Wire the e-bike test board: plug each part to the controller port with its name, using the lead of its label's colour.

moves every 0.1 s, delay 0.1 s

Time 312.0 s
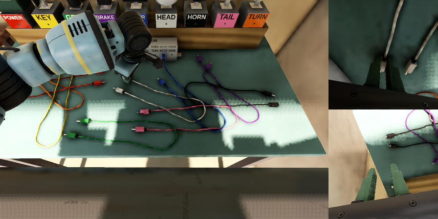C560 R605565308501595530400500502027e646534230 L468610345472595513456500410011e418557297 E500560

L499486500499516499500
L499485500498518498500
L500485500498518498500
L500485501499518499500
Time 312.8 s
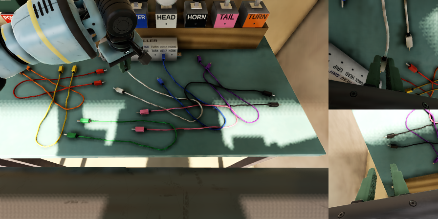C560 R605565308501595531400500502027e646534230 L468598346484596521419500441011e410551296 E500560

L499500509500518500500
L499506511501518500500
L500511510502518500500
L500512509502518500500
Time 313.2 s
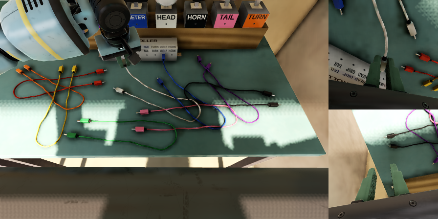C560 R605565308501595530400500502027e646534230 L468598350491596526405500468011e407550295 E500560

L500512508502518500500
L500512509502518501500
L500514513502514501500
L500516518502510500500e505504502
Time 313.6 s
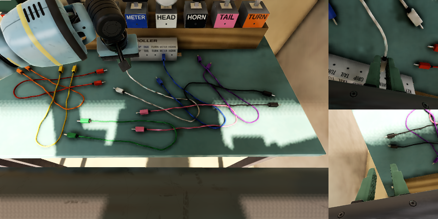C560 R605565308501595531400500502027e646534230 L468603354498595530400499494011e406553294 E500560

L501513520e509502504
L500507519
L500503511500500500500
L500501504
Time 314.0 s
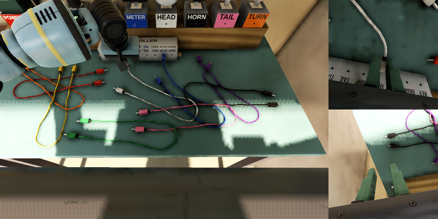C560 R605565308501595530400500502027e646534230 L468608362500595531400500501011e409553295 E500560

hold
hold
L500500503
L500500507
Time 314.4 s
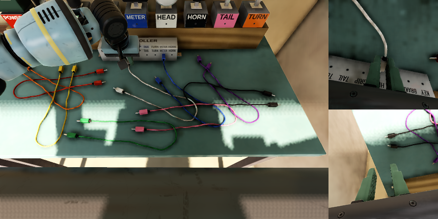C560 R605565308501595531400500502027e646534230 L468608363500595531400500501011e409553295 E500560

L501500508
L500500507
L500500508
L500500510
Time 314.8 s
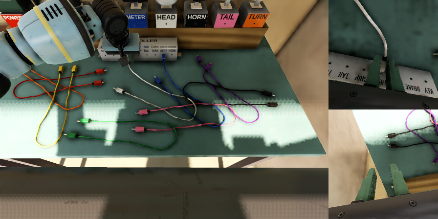C560 R605565308501595531400500502027e646534230 L468608366500595530400500501011e412553296 E500560

L500500508
hold
hold
hold
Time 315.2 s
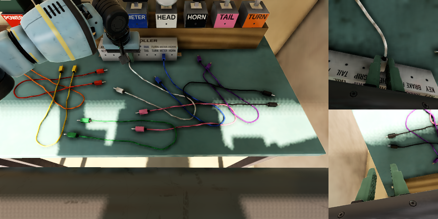C560 R605565308501595531400500502027e647534230 L468608367500596529400499500011e413553297 E500560

L500500511503500500500
L500500516504500500500
L500501518505501500500
L499501520506501499500
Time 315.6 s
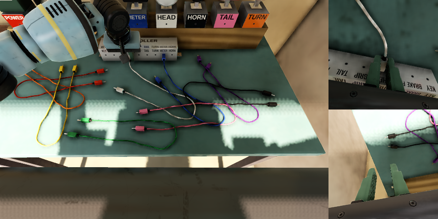C560 R605565308501595531400500502027e647534231 L468608369499595530400499501011e415554298 E500560

L499501519506500499500
hold
L500500509503500500500
L500500504502500500500
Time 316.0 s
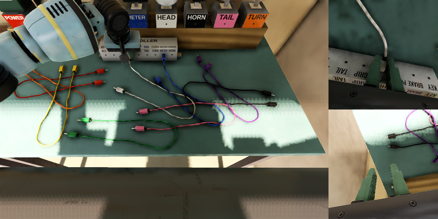C560 R605565308501595531400500502027e647534231 L468608369499595530400499501011e414554298 E500560

L500500503
hold
hold
hold
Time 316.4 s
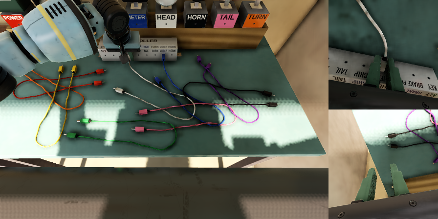C560 R605565308501595531400500502027e646534230 L468608368499595531400499500011e414554297 E500560

L500500501
L500500500501501499510
L500500499501501499509
hold
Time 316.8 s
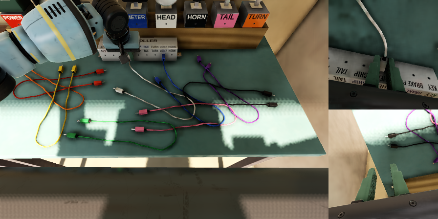C560 R605565308501595530400500502027e646534230 L468608368500595531400500501020e413554296 E500560

hold
hold
hold
R499502502500504501500 L500490497
R498505503499507501500 L499479491e492487500
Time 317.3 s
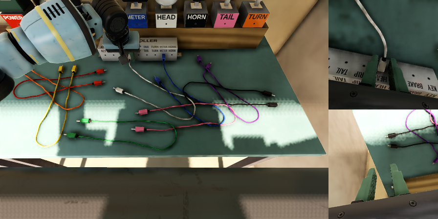C560 R605565308501595531400500503027e646534230 L468608368500595532400500501020e412553296 E500560

R497508504498511501500 L498471482
R497510505497514502500 L493470473
R496511507497516502500 L481472467
R496512507497518502500 L468476465499500500507
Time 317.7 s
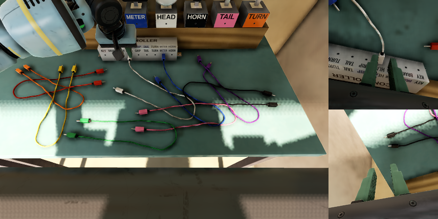C560 R604568310503596527402498520027e645534235 L466596359500595532400500501020e402547293 E500560

R495512507497518502500 L460480467
R495512507497518502500 L458482468e458490472
R495512508497518501500 L457482468e458489468
R496512508497519501500 L456483468e460490465
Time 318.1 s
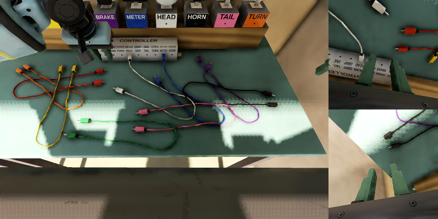C560 R602574313507597521411497546027e643534242 L449587345501595532400500501027e384543282 E500560

R496513507498519501500e495499515 L456484469
R496512507498518500500e495497514 L456483470
R495511507498518500500 L456482469
R495512507498518500500 L457483469
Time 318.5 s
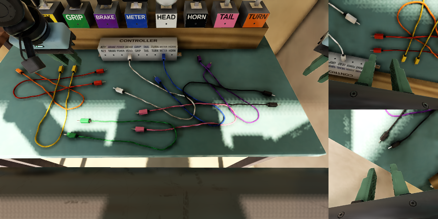C560 R600579316512598515427499569027e641534249 L430579332501595532400500501027e369540265 E500560

R496513507499518500500 L457483470499501501500
R496512508499519499500 L457484470
R496512507499519499500 L461485472
R496512507499518499500 L465486476
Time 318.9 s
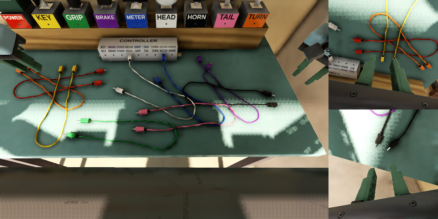C560 R598584320516598508449501586027e638535256 L412572319501595531400500502027e359538245 E500560

R496512507499518499500 L473489482
R495513507500518498500 L481492487
R496513508500518498500e491500514 L490496493
R496513507500518498500
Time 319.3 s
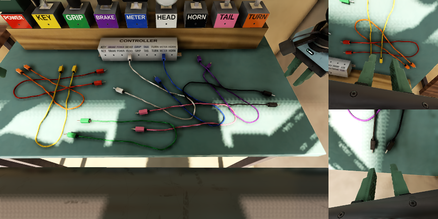C560 R596590323520598503474502597027e634536262 L401568312501595531400500502027e356537235 E500560

R496512507500518498500
R496513507500519497500
R496513506500518497500
R496513506500518497500
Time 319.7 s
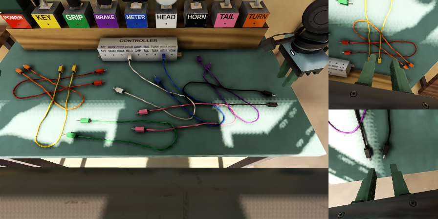C560 R595595326523597496502503600027e630538268 L401567312501595531400500502027e356537235 E500560

R497513505501518496500
R498513505501517496500
R498512504501516496500
R499512502501514497500
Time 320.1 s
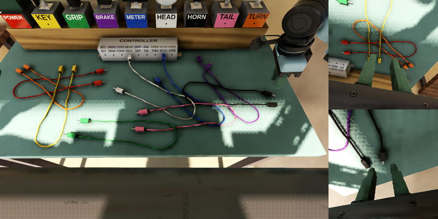C560 R594601328527596490528502596027e625540273 L401567312500595531400500502027e356537235 E500560

R499513501501510498500e495502505
R500513500501505499500
R500508500500502499500
hold
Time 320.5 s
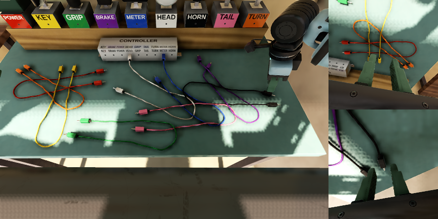C560 R593606328528595488540500592027e624542275 L401568312500595531400500502027e356537235 E500560

hold
hold
hold
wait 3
R498508500500499500500
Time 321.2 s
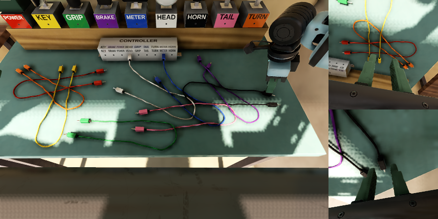C560 R593606328529595487540500591027e624542275 L401568312501595531400500502027e356537235 E500560

R496517500500498500500
R497520500
R499517500500499500500
R499513500
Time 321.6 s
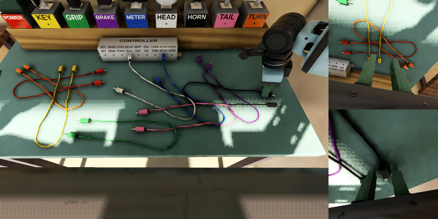C560 R592613328529595488539500592027e623545275 L401568312500595531400500502027e356537235 E500560

R500508500
R500507500
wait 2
R500506500
R499504500
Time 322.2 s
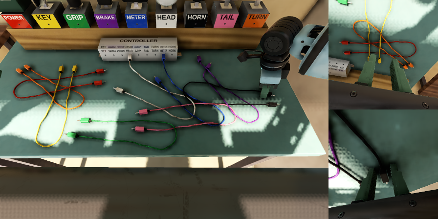C560 R592614329529595487538501592027e623546276 L401568312501595531400500502027e356537235 E500560

R499502500
R499501501501500500473
hold
hold
hold
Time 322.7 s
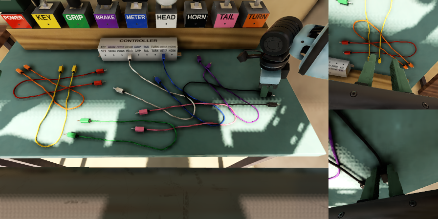C560 R592614328529595488538500592011e623546276 L401568312501595531400500502027e356537235 E500560

hold
hold
R500491500
R500481500500498501500
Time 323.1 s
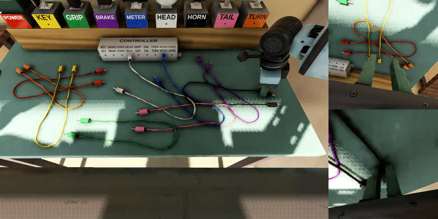C560 R592613328529595488538500592011e623545276 L401568312501595531400500502027e356537235 E500560

R499474500499493502500
R497474501499488503500e504486497
R492476502499484504500
R487477503499483504500
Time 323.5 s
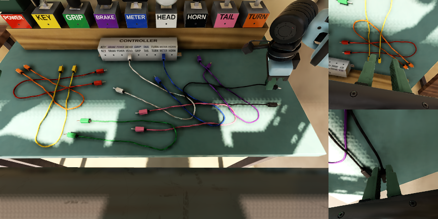C560 R591603329527596491526502596011e624541274 L401567312501595531400500502027e356537235 E500560

R481481504499482504500
R476486506499482503500
R473490507500482503500
R472493507500482503500
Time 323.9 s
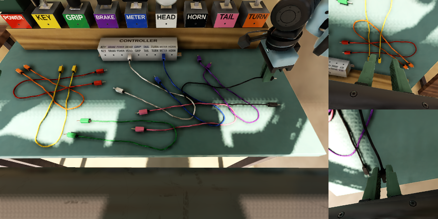C560 R582596331524597497500503600011e623538276 L401567312500595531400500502027e356537235 E500560

R473496506500482503500
R472496506500482503500e488495510
R472497507501482502500
R472497507501482502500
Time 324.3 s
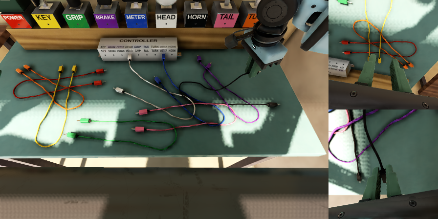C560 R569594334519598504469502595011e617537281 L401568312500595531400500502027e356537235 E500560

R472498506501482502500
R472497507501482501500
R471498507501481501500
R472498507502481501500
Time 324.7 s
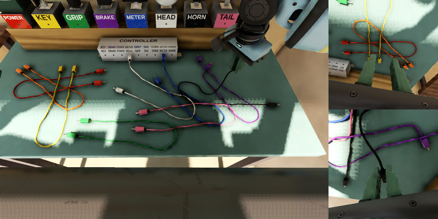C560 R557593337515598510444500583011e610537286 L401568312500595531400500502027e356537235 E500560

R472498507502482501500
R472498507502482500500e484495509
R472499507502482500500
R472499507502482500500
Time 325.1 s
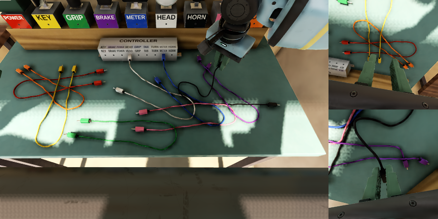C560 R545592340511598516424498565011e604536290 L401568312500595531400500502027e356537235 E500560

R472499507502482499500
R472499507503482499500
R472500508503482499500
R473502509503482499500
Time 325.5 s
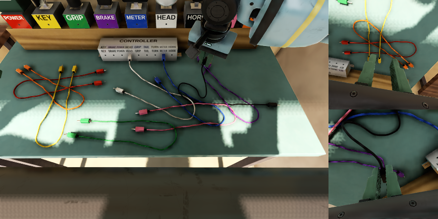C560 R534592343507597522411497545011e598536293 L401568312500595531400500502027e356537235 E500560

R473504509503482498500
R475506510503482498500e480500507
R477510512504482498500
R481514514504483498500
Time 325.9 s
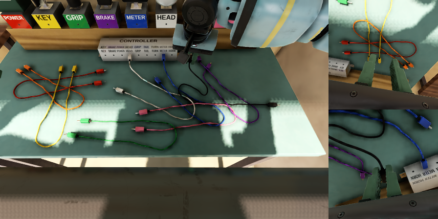C560 R522594349503596528401498516011e588537296 L401568312500595531400500502027e356537235 E500560

R486519517503486498500
R490519520502491499500
R494514521501495499500
R497509519
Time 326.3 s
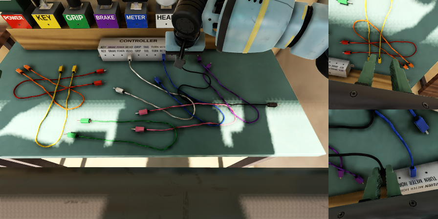C560 R517602356501595531400500501011e582542298 L401568312500595531400500502027e356537235 E500560

R499503512501500500500
R500501504
hold
hold
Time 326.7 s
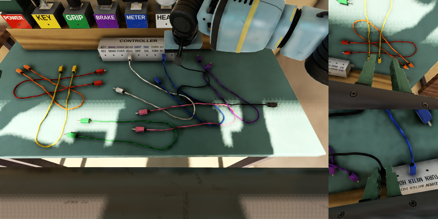C560 R517603360500595532400500501011e580542298 L401568312500595531400500502027e356537235 E500560

R493506500
R486511502
R484512503
R487509506
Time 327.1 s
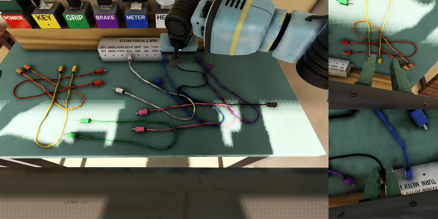C560 R513606360501595531400500501011e575545299 L401568312500595531400500502027e356537235 E500560

R493506507
R497502506
R500500504
R500499503
